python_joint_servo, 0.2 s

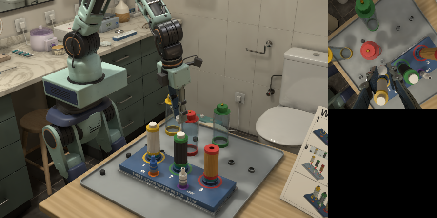R joints -9 26 -23 102 22 55 -95, 520 -41 189, 5 13 -99, 94 -35 0, 24. Torso joints 435. Base. Camera 1167 -946 794, -55 70 -47, 79 61 -2
arm.servo_j([-0.159, 0.452, -0.408, 1.775, 0.387, 0.960, -1.653])
arm.gripper.move(0.024)
torso.move(0.435)
base.move(0.000, 0.000, 0.000)

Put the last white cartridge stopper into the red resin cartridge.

arm.servo_j([-0.140, 0.458, -0.412, 1.648, 0.363, 1.082, -1.624])
arm.gripper.move(0.015)
